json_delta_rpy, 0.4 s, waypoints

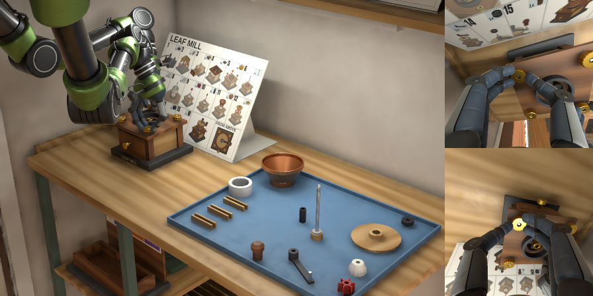R 498 64 125, -4 14 -99, -30 94 15, 15, tips 0 -18 144, 12 13 145, -12 14 146. L 606 176 124, 2 4 -100, -35 -93 -4, 15, tips 0 18 144, 12 -15 146, -12 -14 146. Base. Camera -571 -1283 880, 64 63 -44, 70 -72 -3

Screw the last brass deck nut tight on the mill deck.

{"right": {"rotation": {"roll": -0.2, "pitch": 0.2, "yaw": 38.3}, "grip": 0.18, "thumb": {"thumb_x": 0.0, "thumb_y": -4.3, "thumb_z": 0.0}, "index": {"index_x": 0.0, "index_y": 3.5, "index_z": 0.0}, "middle": {"middle_x": 0.0, "middle_y": 3.6, "middle_z": -0.1}}, "left": {"rotation": {"roll": -0.3, "pitch": 0.2, "yaw": 38.4}, "grip": 0.20, "thumb": {"thumb_x": 0.0, "thumb_y": 4.7, "thumb_z": 0.0}, "index": {"index_x": 0.0, "index_y": -3.8, "index_z": 0.1}, "middle": {"middle_x": 0.0, "middle_y": -5.0, "middle_z": 0.1}}}
